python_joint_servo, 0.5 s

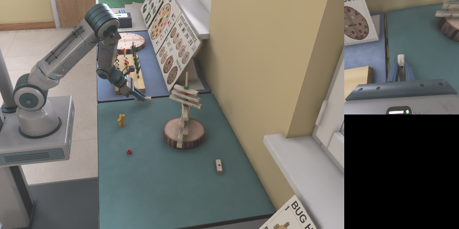R joints -1 45 44 134 -123 61 -34, 493 211 37, 71 -6 -70, -8 -100 0, 18. Torso joints 409. Camera 384 -1112 910, 15 79 -59, 98 -18 2
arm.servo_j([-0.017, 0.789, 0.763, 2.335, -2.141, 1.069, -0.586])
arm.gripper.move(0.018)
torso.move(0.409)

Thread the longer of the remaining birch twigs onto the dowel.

arm.servo_j([0.181, 0.530, 0.823, 2.299, -1.875, 0.888, -0.804])
arm.gripper.move(0.012)
